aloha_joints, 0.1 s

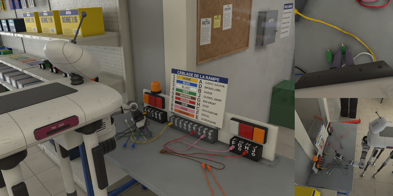R joints -88 83 87 109 -96 -73 30, 697 186 16, 27 -32 -91, -76 -65 0, 12. Torso joints 635. Base. Camera -255 -865 800, 63 69 -35, 72 -69 -6
[-1.528, 1.442, 1.524, 1.908, -1.675, -1.280, 0.518, 0.11, 0.635, 0.000, 0.000, 0.000]

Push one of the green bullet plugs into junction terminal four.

[-1.518, 1.496, 1.454, 1.904, -1.743, -1.326, 0.501, 0.00, 0.638, 0.000, 0.000, 0.000]
